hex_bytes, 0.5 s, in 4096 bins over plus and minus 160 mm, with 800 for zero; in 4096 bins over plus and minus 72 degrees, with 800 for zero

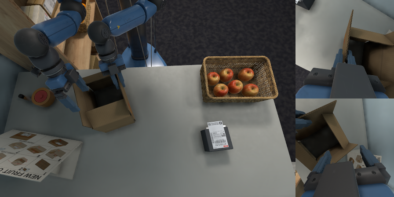R -268 537 173, 25 87 -43, -2 -43 -90, 94. L -139 620 259, 19 83 -52, -94 -1 -35, 16. Base. Camera 879, -3 95 30, 100 3 0

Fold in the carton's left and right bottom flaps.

8008008008008008000008007F87FB800800800EB2800800800
